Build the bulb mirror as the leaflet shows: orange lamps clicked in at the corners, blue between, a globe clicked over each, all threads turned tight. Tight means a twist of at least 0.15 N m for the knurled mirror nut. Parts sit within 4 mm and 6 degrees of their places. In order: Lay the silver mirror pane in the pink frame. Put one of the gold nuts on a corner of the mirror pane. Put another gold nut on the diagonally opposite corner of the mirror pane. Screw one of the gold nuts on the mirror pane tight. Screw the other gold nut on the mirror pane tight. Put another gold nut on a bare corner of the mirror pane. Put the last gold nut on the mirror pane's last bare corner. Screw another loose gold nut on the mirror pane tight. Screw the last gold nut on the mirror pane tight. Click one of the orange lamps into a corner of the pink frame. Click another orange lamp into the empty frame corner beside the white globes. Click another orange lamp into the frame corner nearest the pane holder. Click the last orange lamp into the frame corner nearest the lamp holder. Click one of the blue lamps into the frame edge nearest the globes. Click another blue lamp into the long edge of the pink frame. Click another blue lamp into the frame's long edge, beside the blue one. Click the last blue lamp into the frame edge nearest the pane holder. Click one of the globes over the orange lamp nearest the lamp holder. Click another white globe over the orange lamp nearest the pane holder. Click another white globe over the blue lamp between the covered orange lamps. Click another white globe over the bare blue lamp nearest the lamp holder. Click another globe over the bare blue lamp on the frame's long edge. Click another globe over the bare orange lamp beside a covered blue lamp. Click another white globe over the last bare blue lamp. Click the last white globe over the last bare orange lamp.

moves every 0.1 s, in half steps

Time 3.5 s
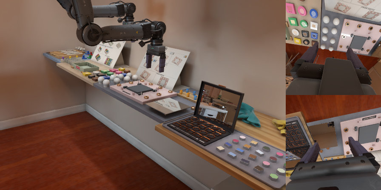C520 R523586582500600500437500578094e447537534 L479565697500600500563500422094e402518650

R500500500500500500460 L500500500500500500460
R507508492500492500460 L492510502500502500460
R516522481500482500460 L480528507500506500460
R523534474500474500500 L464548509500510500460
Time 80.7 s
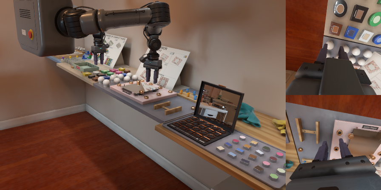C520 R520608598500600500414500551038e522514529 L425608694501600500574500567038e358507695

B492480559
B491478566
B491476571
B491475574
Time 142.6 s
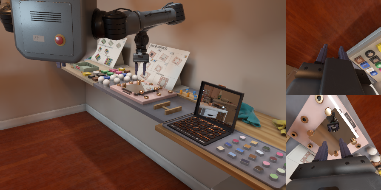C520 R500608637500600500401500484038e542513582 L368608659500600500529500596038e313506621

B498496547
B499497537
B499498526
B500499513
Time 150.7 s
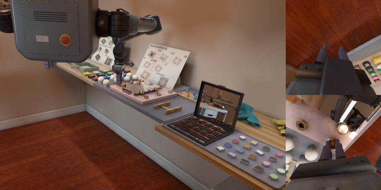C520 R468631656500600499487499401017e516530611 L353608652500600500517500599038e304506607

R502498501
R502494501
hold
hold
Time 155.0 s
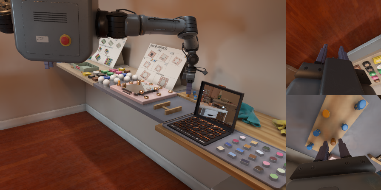C520 R580632626500600500487500401034e557528564 L353608652500600500517500599038e304506607

R499532502
R500516500
R500504500
hold
R500500500500500500466
hold
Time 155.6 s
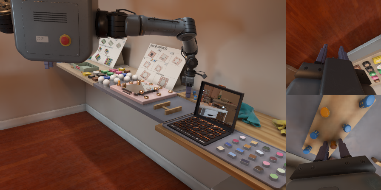C520 R580637626500600500487500401034e557530566 L353608652500600500517500599038e304506607

hold
hold
hold
hold
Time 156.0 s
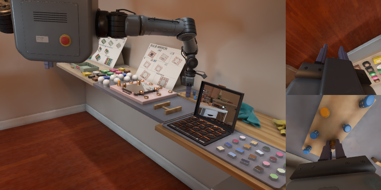C520 R580637626500600500487500401017e557530566 L353608652500600500517500599038e304506607

hold
hold
R499486502
R498462503
R484450516
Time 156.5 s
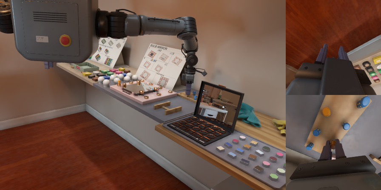C520 R579631627500600500487500401017e557528565 L353608652500600500517500599038e304506607

R458454535
R435466554
R423482563
R421494567e471490560
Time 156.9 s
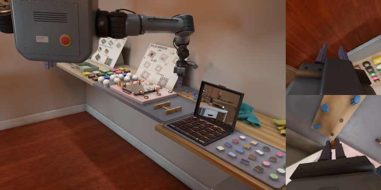C520 R565625639500600500487500401017e555526571 L353608652500600500517500599038e304506607

R421498567
R421494567
R421496567
R421496567
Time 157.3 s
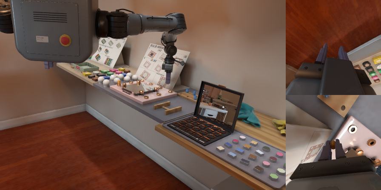C520 R547624654500600500487500401017e547525585 L353608652500600500517500599038e304506607

R421496567
R419496568
R421496567
R421496567
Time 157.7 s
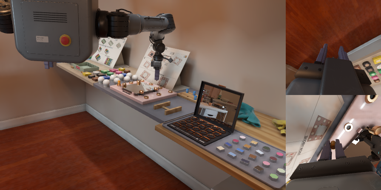C520 R529623670500600500487500401017e534527599 L353608652500600500517500599038e304506607

R421496567
R421496567
R422498568
R434506556
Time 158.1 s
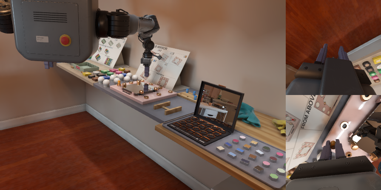C520 R512623685500600500487500401017e513530613 L353608652500600500517500599038e304506607

R453518540e411524533
R474518524
R489508510
hold
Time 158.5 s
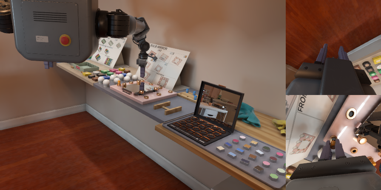C520 R506626689500600500487500401017e499534618 L353608652500600500517500599038e304506607

hold
hold
R498518499
R499534497
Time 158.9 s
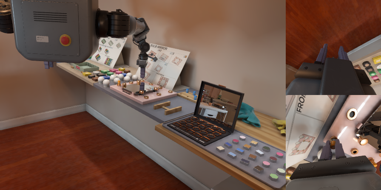C520 R507628689500600500487500401017e499535618 L353608652500600500517500599038e304506607

R498540496
R498534499
R502522501
R500520500
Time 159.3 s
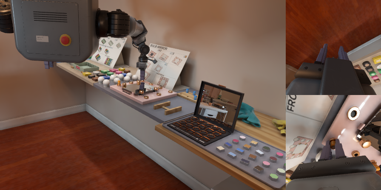C520 R506631688500600499487499401017e496539618 L353608652500600500517500599038e304506607

R500508500
R500496500
R500494500
hold
